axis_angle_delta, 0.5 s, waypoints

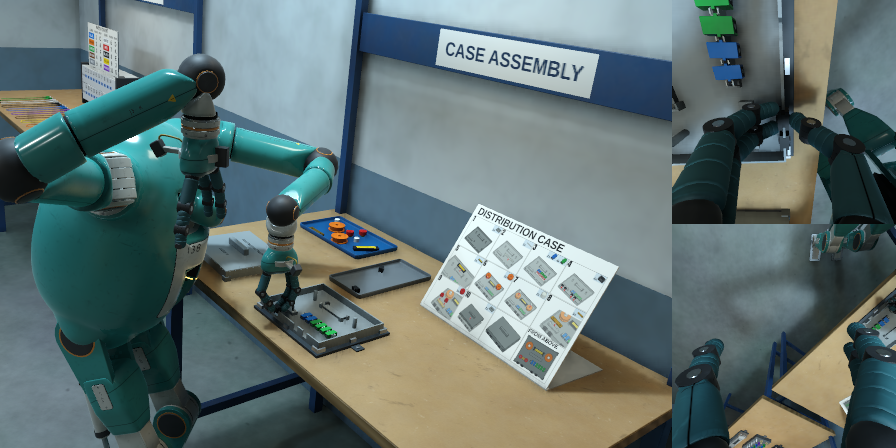R 298 -400 382, 1 0 -100, 0 100 0, 126, tips 0 -75 146, 12 74 147, -12 74 147. L 338 7 43, 2 -2 -100, -72 -69 1, 9, tips 0 14 145, 12 -13 146, -12 -12 146. Base. Camera 678 -1378 780, -15 93 -34, 98 19 9

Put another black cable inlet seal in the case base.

right position: 0.0 0.0 0.0; rotation: -0.30 0.92 0.25 0.1; index: 0.0 0.0 0.0; middle: 0.0 0.0 0.0
left position: -0.1 0.0 -1.1; rotation: 0.08 0.77 0.63 0.1; gripper: 0.0; thumb: 0.0 -0.7 -0.3; index: 0.0 0.6 -0.2; middle: 0.0 0.6 -0.2
base: 0.0 0.0 0.0
